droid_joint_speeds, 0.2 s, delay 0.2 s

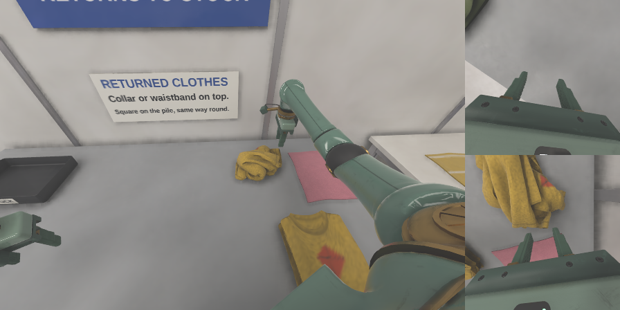R joints 56 41 -15 60 86 -131 -22, 551 -510 130, 5 -3 -100, 86 -50 6, 40. L joints 56 48 -44 118 106 -130 99, 474 252 179, 25 0 -97, 0 -100 0, 60. Torso joints 334. Base. Head -30 42. Camera 140 -42 577, 64 -37 -67, -50 -87 0

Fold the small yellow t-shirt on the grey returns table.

[0.00, 0.00, 0.00, -0.01, -0.01, 0.00, 0.00, 0.63, 0.00, 0.00, 0.00, -0.01, 0.00, 0.00, -0.01, 0.46, 0.000, 0.000, 0.000, 0.00, 0.00, 0.00]
